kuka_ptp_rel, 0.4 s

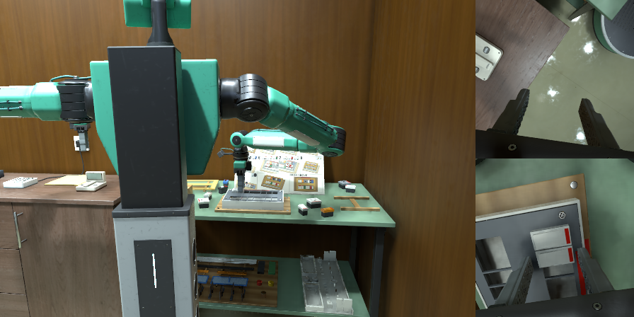R joints 49 53 -70 122 63 -90 -16, 444 -233 67, -1 0 -100, 99 -17 -1, 56. L joints 91 82 -88 123 92 -93 -33, 440 413 257, -1 0 -100, -96 -27 0, 62. Torso joints 668. Base. Camera -892 -184 459, 98 -3 -20, -3 -100 -2

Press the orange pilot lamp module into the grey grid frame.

R: PTP_REL {A1 -3.92, A2 12.48, A3 3.86, A4 6.81, A5 2.66, A6 3.47, A7 8.45}
L: PTP_REL {A1 0.02, A2 0.04, A3 0.02, A4 0.06, A5 0.01, A6 -0.02, A7 0.02}
